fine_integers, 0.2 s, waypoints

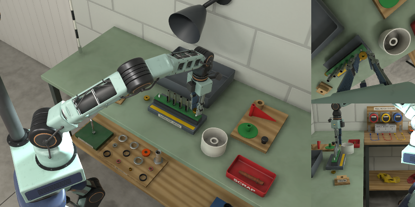R 642 28 923, -1 0 -100, 8 -100 0, 29. Base. Camera 45 -849 2025, 29 64 -71, 91 -42 -1
64235,2790,92305,-31381,-1276,110,2867,0,0,0

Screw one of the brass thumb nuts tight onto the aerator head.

64892,3162,91400,-30990,-4746,-41,2297,-1,-11,-3
